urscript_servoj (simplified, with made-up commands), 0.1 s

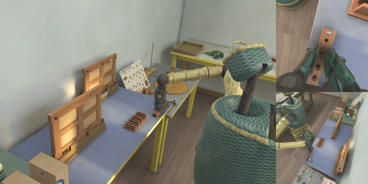R joints 123 79 50 118 91 80 -53, 591 -474 48, 0 0 -100, 100 -1 0, 24. Torso joints 528. Base. Camera 88 1049 995, 36 -81 -46, -89 -45 8
servoj([2.1394, 1.3781, 0.8643, 2.0602, 1.5897, 1.3919, -0.9184])
rq_move(200)
set_torso([0.528])
set_base([0.000, 0.000, 0.0000])

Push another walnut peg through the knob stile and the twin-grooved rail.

servoj([2.1400, 1.3787, 0.8647, 2.0610, 1.5905, 1.3926, -0.9182])
rq_move(255)
set_base([0.000, 0.000, 0.0001])
